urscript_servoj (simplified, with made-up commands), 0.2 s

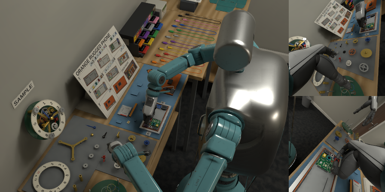R joints 51 29 -67 102 65 -61 -24, 406 -20 33, 0 0 -100, 11 99 0, 3, tips 18 34 106, 19 58 108, 7 44 65. L joints 22 73 -20 123 76 -59 -3, 422 302 149, 0 0 -100, -77 64 0, 96, tips 15 12 123, 21 -106 124, 4 -106 125. Torso joints 318. Base. Camera 88 891 1253, 24 -64 -73, -94 -34 -1
right: servoj([0.8909, 0.5070, -1.1688, 1.7848, 1.1422, -1.0567, -0.4174])
right: rq_move(247)
right: set_thumb([0.018, 0.034, 0.106])
right: set_index([0.019, 0.058, 0.108])
right: set_middle([0.007, 0.044, 0.065])
left: servoj([0.3866, 1.2726, -0.3447, 2.1427, 1.3276, -1.0315, -0.0538])
left: rq_move(0)
left: set_thumb([0.015, 0.012, 0.123])
left: set_index([0.021, -0.106, 0.124])
left: set_middle([0.004, -0.106, 0.125])
set_torso([0.318])
set_base([0.000, 0.000, 0.0000])

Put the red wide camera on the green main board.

right: servoj([0.9015, 0.4847, -1.1797, 1.7564, 1.1746, -1.0633, -0.4770])
right: rq_move(255)
right: set_thumb([0.018, 0.037, 0.104])
right: set_index([0.019, 0.054, 0.107])
